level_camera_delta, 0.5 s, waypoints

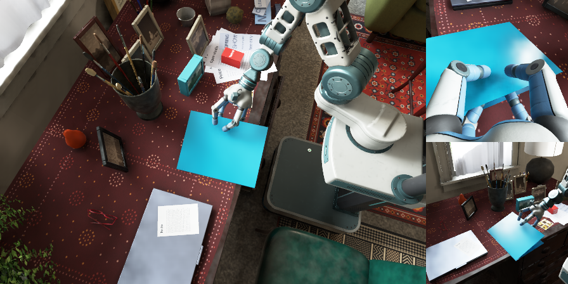R 30 843 413, -48 68 -55, -33 44 84, 41, tips 0 -29 158, 31 0 157, 0 31 157, -31 0 157. Camera 913, -1 93 37, 100 1 0

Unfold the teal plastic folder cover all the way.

R500500500500500500483t500510500i491500500m500491500r509500500
